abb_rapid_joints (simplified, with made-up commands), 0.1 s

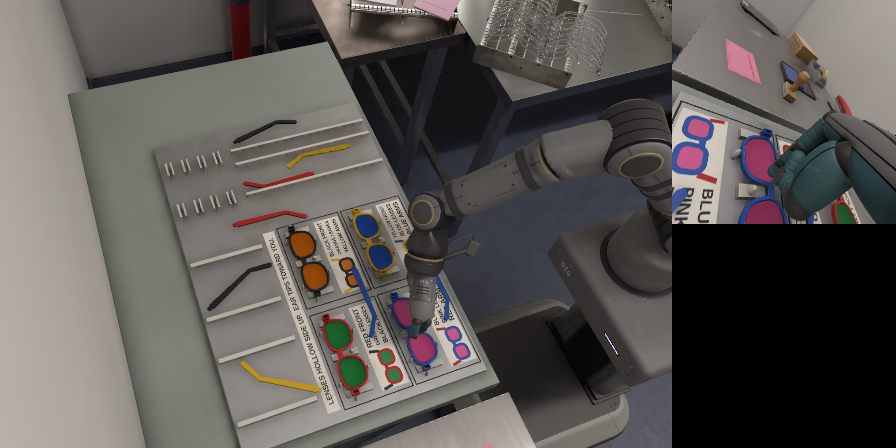R joints 18 37 -3 102 62 56 -121, 494 -21 48, 1 16 -99, 53 84 14, 0, tips 18 37 67, 15 39 104, 5 37 62. Torso joints 569. Base. Camera 864 303 1088, -25 -46 -85, -93 35 9
MoveAbsJ [18.4,37.1,-2.8,101.7,61.8,55.6,-120.6], v10, fine, tool0;
g_MoveTo 0.0;
Set_thumb [17.6,37.4,67.4];
Set_index [14.7,39.0,104.2];
Set_middle [4.8,36.7,62.3];
Set_torso [569.4];
Set_base [0.0,0.0,0.0];

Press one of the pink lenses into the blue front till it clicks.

MoveAbsJ [18.0,41.7,-1.4,94.1,54.9,63.7,-125.9], v400, fine, tool0;
Set_thumb [17.5,37.6,67.6];
Set_index [14.5,40.7,104.4];
Set_middle [4.8,36.7,62.2];
Set_base [-0.1,0.1,0.0];
